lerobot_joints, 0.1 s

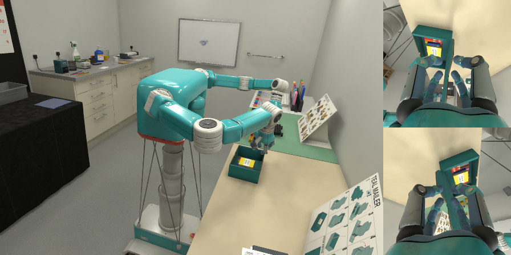R joints 75 53 -60 96 102 -79 -56, 479 -144 1002, -3 38 -93, -39 85 36, 25, tips 0 -20 122, 18 0 122, 0 18 122, -19 0 122. L joints 69 51 -50 89 99 -88 -79, 500 181 1003, -6 -38 -92, 62 71 -34, 33, tips 0 25 123, 21 0 123, 0 -22 123, -20 0 123. Torso joints 447. Base. Camera 474 -1134 1511, -28 87 -41, 94 33 5
{"right_j1.pos": 75.0, "right_j2.pos": 53.1, "right_j3.pos": -60.1, "right_j4.pos": 96.4, "right_j5.pos": 101.6, "right_j6.pos": -79.0, "right_j7.pos": -56.2, "right_grip.pos": 19, "right_thumb_x.pos": 0.0, "right_thumb_y.pos": -19.7, "right_thumb_z.pos": 122.3, "right_index_x.pos": 18.4, "right_index_y.pos": 0.0, "right_index_z.pos": 122.1, "right_middle_x.pos": 0.0, "right_middle_y.pos": 18.2, "right_middle_z.pos": 122.1, "right_ring_x.pos": -18.5, "right_ring_y.pos": 0.0, "right_ring_z.pos": 121.9, "left_j1.pos": 68.9, "left_j2.pos": 51.4, "left_j3.pos": -49.9, "left_j4.pos": 89.0, "left_j5.pos": 99.3, "left_j6.pos": -88.3, "left_j7.pos": -79.2, "left_grip.pos": 26, "left_thumb_x.pos": 0.0, "left_thumb_y.pos": 24.8, "left_thumb_z.pos": 122.8, "left_index_x.pos": 21.0, "left_index_y.pos": 0.0, "left_index_z.pos": 122.7, "left_middle_x.pos": 0.0, "left_middle_y.pos": -21.6, "left_middle_z.pos": 122.5, "left_ring_x.pos": -20.5, "left_ring_y.pos": 0.0, "left_ring_z.pos": 122.5, "t1.pos": 446.7, "forward.pos": 0.0, "left.pos": 0.0, "turn_left.pos": 0.0}

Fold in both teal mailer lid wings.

{"right_j1.pos": 74.7, "right_j2.pos": 50.6, "right_j3.pos": -59.4, "right_j4.pos": 90.4, "right_j5.pos": 102.8, "right_j6.pos": -78.3, "right_j7.pos": -77.1, "right_grip.pos": 14, "right_thumb_x.pos": 0.0, "right_thumb_y.pos": -18.2, "right_thumb_z.pos": 122.1, "right_index_x.pos": 16.1, "right_index_y.pos": 0.0, "right_index_z.pos": 121.4, "right_middle_x.pos": 0.0, "right_middle_y.pos": 15.9, "right_middle_z.pos": 121.4, "right_ring_x.pos": -15.9, "right_ring_y.pos": 0.0, "right_ring_z.pos": 121.3, "left_j1.pos": 69.2, "left_j2.pos": 48.9, "left_j3.pos": -49.5, "left_j4.pos": 85.5, "left_j5.pos": 99.0, "left_j6.pos": -87.6, "left_j7.pos": -87.5, "left_grip.pos": 17, "left_thumb_x.pos": 0.0, "left_thumb_y.pos": 16.2, "left_thumb_z.pos": 120.5, "left_index_x.pos": 12.1, "left_index_y.pos": 0.0, "left_index_z.pos": 119.4, "left_middle_x.pos": 0.0, "left_middle_y.pos": -13.2, "left_middle_z.pos": 119.2, "left_ring_x.pos": -11.6, "left_ring_y.pos": 0.0, "left_ring_z.pos": 119.3, "t1.pos": 447.1, "forward.pos": 0.2, "left.pos": 0.0, "turn_left.pos": 0.0}
